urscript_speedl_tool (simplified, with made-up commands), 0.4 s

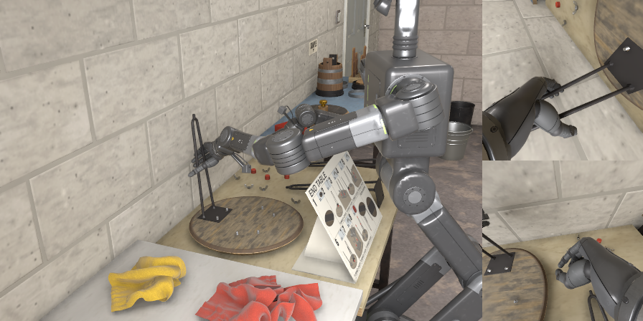R 66 676 1692, -37 78 -50, -65 17 74, 0, tips 16 36 122, 17 53 122, 6 44 73, -10 40 65, -21 39 59. L -181 633 1520, -82 57 2, -14 -16 -98, 81, tips 15 2 124, 21 -95 125, 4 -94 125, -12 -95 122, -26 -101 103. Base. Camera 818, -2 37 93, 100 4 0

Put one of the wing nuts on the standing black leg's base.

right: speedl(in_tool([-0.117, 0.084, 0.063, -0.68, -0.50, 0.47]), a=5)
right: rq_move(235)
right: set_thumb([0.001, 0.000, 0.001])
right: set_index([-0.001, -0.001, 0.000])
right: set_middle([0.000, 0.000, -0.002])
right: set_ring([0.000, -0.002, 0.000])
right: set_little([-0.001, 0.000, 0.000])
left: speedl(in_tool([0.010, -0.009, -0.128, 0.00, 0.00, 0.00]), a=5)
left: rq_move(40)
left: set_thumb([0.000, 0.000, 0.000])
left: set_index([0.000, 0.000, 0.000])
left: set_middle([0.000, 0.000, 0.000])
left: set_ring([0.000, 0.000, 0.000])
left: set_little([-0.005, 0.010, 0.006])
set_base([0.000, 0.000, 0.000])
